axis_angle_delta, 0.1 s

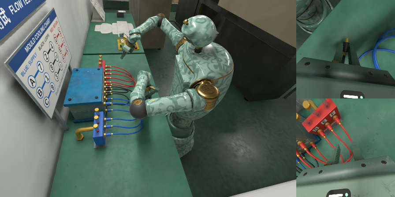R 521 -308 206, 45 -14 -88, -29 -96 0, 34. L 308 52 56, -24 27 -93, 75 67 0, 17. Base. Camera 394 666 790, -8 -67 -74, -100 2 9

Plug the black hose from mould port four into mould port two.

right position: 0.0 0.0 0.0
left position: 0.1 0.0 2.5; rotation: 0.08 0.08 -0.99 9.5; gripper: 0.0
base: 0.0 0.0 0.0
